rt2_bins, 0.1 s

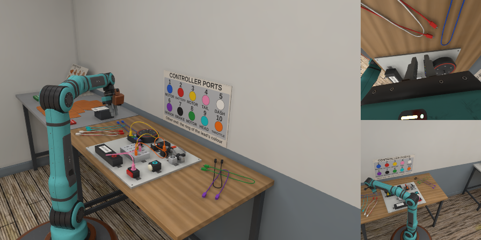R 554 245 150, 0 -28 -96, 100 -3 1, 19. Base. Camera -463 -1189 725, 72 61 -33, 66 -75 3

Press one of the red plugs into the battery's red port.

0 129 137 122 112 125 150 211 128 128 128
